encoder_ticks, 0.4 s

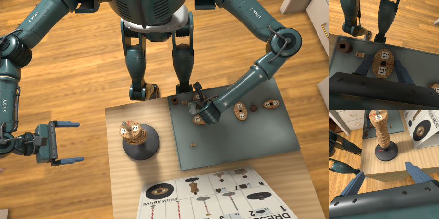R joints 88 37 -87 50 -48 93 -93, 563 -209 185, -21 67 -71, 96 30 0, 110. L joints 79 47 -101 97 -72 89 -123, 349 207 24, -54 -9 -84, -17 99 0, 60. Torso joints 369. Base. Camera 694 152 900, -33 -10 -94, -4 100 -9
3045,2464,1057,2614,1505,3105,993,110,2944,2577,897,3149,1234,3058,653,60,369,0,0,2048

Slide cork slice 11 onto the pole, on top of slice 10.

3045,2464,1057,2615,1505,3105,993,110,2951,2580,900,3155,1239,3065,658,49,369,0,0,2048
